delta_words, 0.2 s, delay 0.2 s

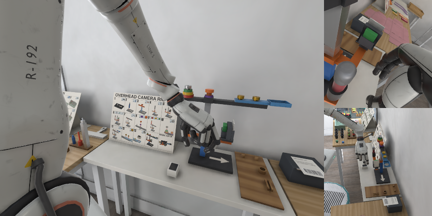R 142 317 502, 5 100 8, 91 -1 -41, 55, tips 21 28 177, 34 104 178, 9 105 178, -14 57 93, -30 56 85. Camera 481, 0 31 95, 100 -1 0

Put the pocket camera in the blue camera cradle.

R left 65 down 66 away 18 tipnear 4 ccw 2 tipleft 2 close 1t500500500i500500500m500500500r500500500l501500499
